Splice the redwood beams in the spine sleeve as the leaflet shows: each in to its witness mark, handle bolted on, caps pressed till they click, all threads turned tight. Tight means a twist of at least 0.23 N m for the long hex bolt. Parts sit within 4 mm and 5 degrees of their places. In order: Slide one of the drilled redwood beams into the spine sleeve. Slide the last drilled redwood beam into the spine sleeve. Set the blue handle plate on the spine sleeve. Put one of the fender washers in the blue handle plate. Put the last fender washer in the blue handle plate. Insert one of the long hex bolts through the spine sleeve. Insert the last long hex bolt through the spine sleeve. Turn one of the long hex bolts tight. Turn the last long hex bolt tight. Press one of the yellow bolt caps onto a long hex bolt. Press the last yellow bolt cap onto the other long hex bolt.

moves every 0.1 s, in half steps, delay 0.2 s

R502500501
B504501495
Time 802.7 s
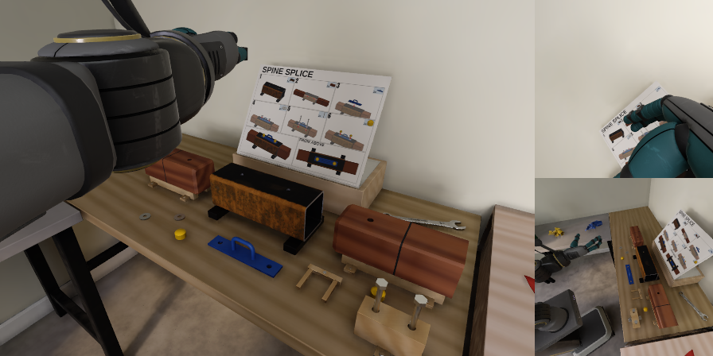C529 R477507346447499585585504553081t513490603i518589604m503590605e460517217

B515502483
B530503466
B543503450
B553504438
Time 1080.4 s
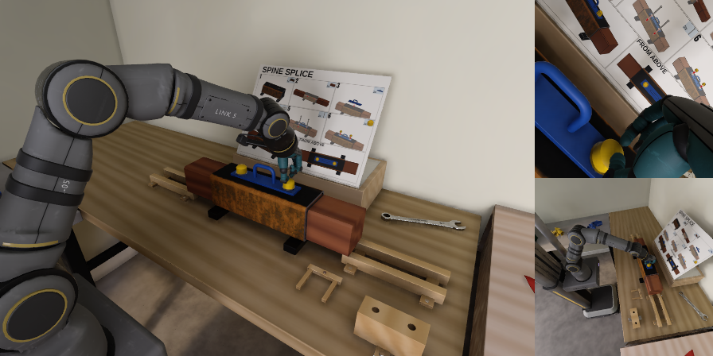C529 R512592417500600500556500583003t514528591i515550592m506537562e442522345

R502514501t500502500
R500520500
R500524500t500504500
R500530500t501501500i500499500
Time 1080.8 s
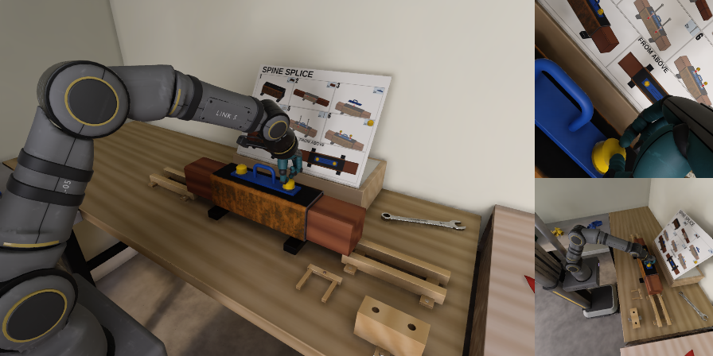C529 R512593417500600500556500583005t514526590i515548591m506537562e443523345

R500534500t501504499i501496499m500500499
R500534500t501507497i501492497m500500497
R500530500t501508498
R500514500m500500497
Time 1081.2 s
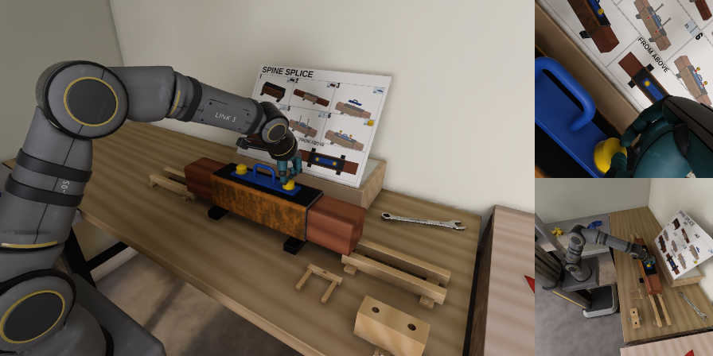C529 R512594417501600501556499583003t514527589i516549590m506537562e443523345

R500496500m500500497
R500492500
hold
Rt501504500i500498500m500500497
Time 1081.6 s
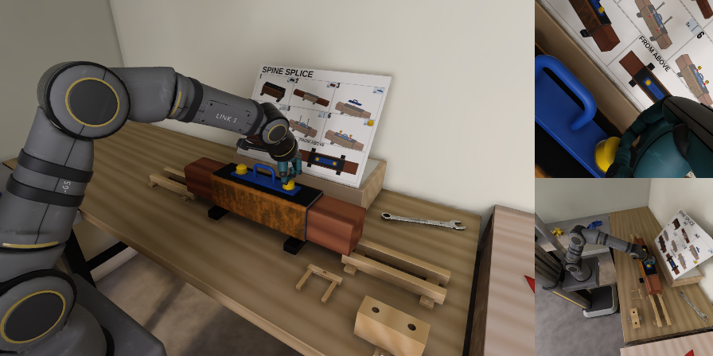C529 R512594417500600500556499583000t514532586i517543587m506537558e443523345

Rt500498503i499506504m500500502
R501498498t500497503
hold
hold
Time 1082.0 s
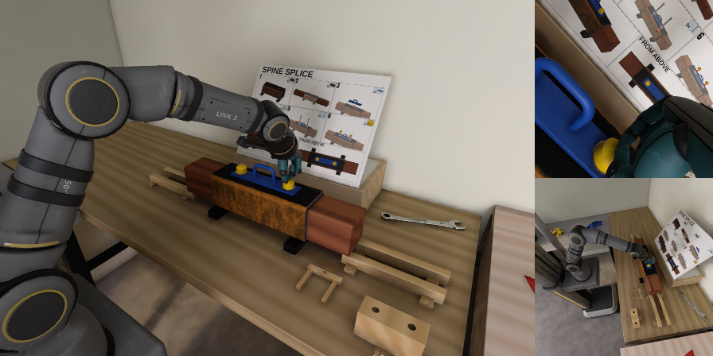C529 R512594417500600500556500583000t515533588i516543589m506537556e443523345

Ri499502501m499500504
R502494501t500496501i499506501
R502474501t500489501i498512500
R498450495503500499500t499485500i498518499
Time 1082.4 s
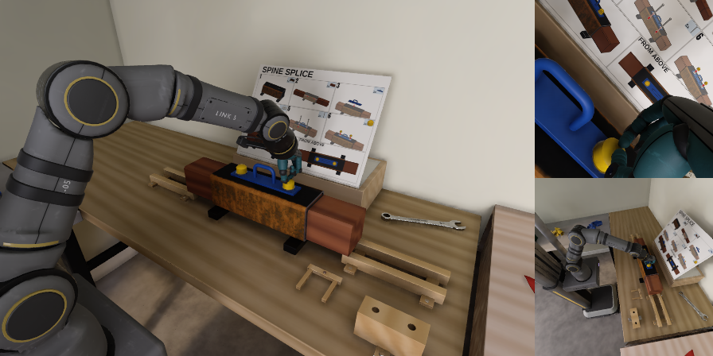C529 R512593417500600500556500583000t515531590i515548591m505537560e443523345

R488426481511500493500t498483500i498517499
R475408463522500487500t499488501i499513501
R461396439534500477500t499491501
R451394424543500471500i500502501
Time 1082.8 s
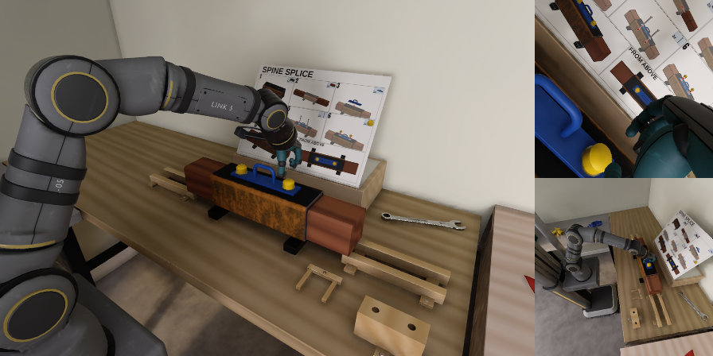C529 R511586416502600503556497583024t513515591i513566591m505537562e441521343

R451406424543500471500
R462428437534500477500
R478458462522502487500
R490480481
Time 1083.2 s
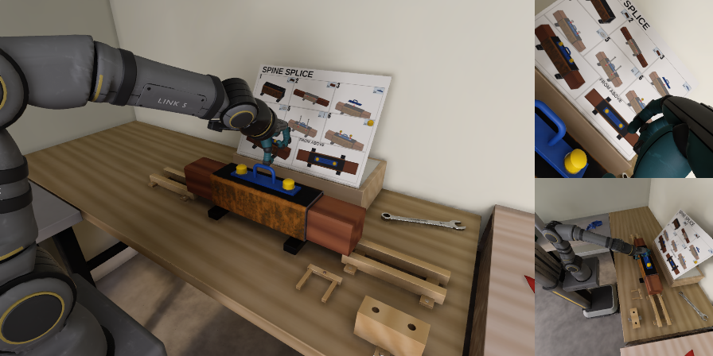C529 R504569405517595525553470579033t513508592i513570592m505537562e428513325

hold
hold
hold
hold
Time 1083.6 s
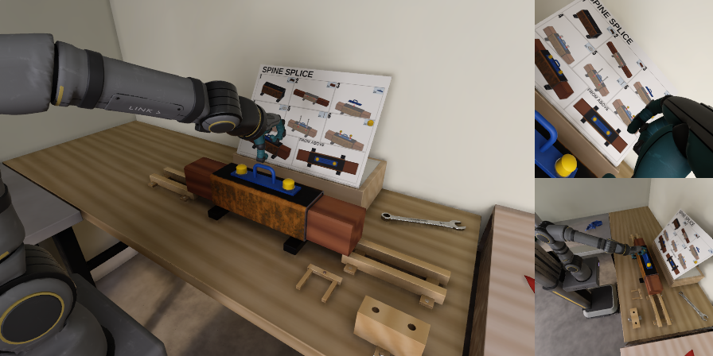C529 R502565402521593531552462576033t513508592i513570592m505537562e423512317

hold
hold
hold
hold
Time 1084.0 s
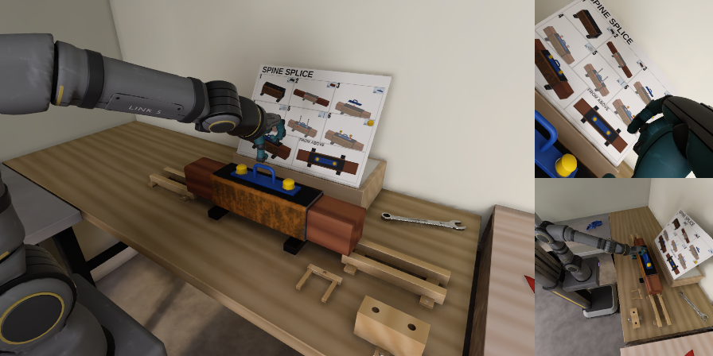C529 R502565402521593531552463576033t513508592i513570592m505537562e423512317

hold
hold
hold
hold
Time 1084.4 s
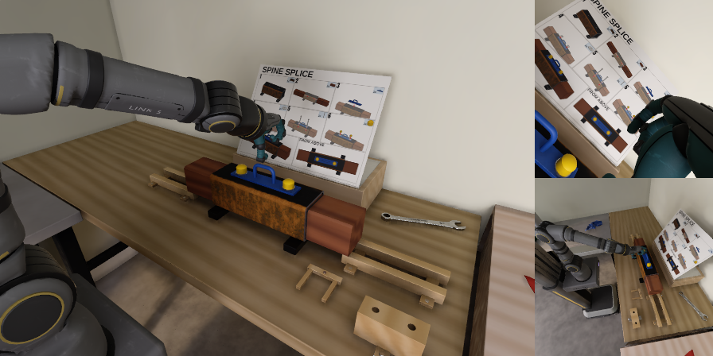C529 R502565402521593531552463576033t513508592i513570592m505537562e423512317

done
